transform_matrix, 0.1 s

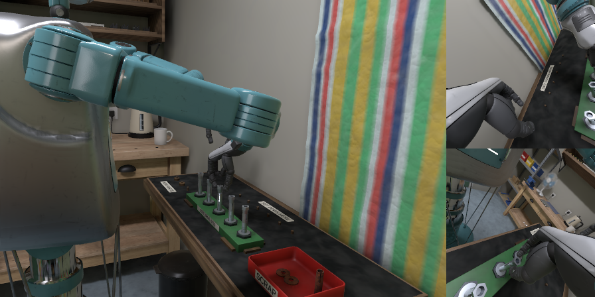R 432 9 118, 0 -1 -100, -41 91 -1, 13, tips 15 27 124, 15 67 126, 6 43 74. L 523 219 205, 0 0 -100, -86 51 0, 25, tips 15 -19 124, 15 -74 126, 6 -44 74. Base. Camera 37 -815 422, 43 88 -21, 90 -43 4
right matrix: -0.912 -0.410 0.005 0.432 -0.410 0.912 -0.009 0.009 -0.001 -0.010 -1.000 0.118; gripper: 0.013; thumb: 0.015 0.027 0.124; index: 0.015 0.067 0.126; middle: 0.006 0.043 0.074
left matrix: -0.508 -0.861 -0.001 0.523 -0.861 0.508 0.002 0.219 -0.001 0.002 -1.000 0.205; gripper: 0.025; thumb: 0.015 -0.019 0.124; index: 0.015 -0.074 0.126; middle: 0.006 -0.044 0.074
base: 0.000 0.000 0.000

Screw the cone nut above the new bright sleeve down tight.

right matrix: -0.620 -0.785 0.008 0.431 -0.785 0.619 -0.006 0.010 -0.001 -0.010 -1.000 0.118; middle: 0.006 0.044 0.074
left matrix: -0.508 -0.861 -0.002 0.523 -0.861 0.508 0.001 0.219 0.000 0.002 -1.000 0.204; gripper: 0.024
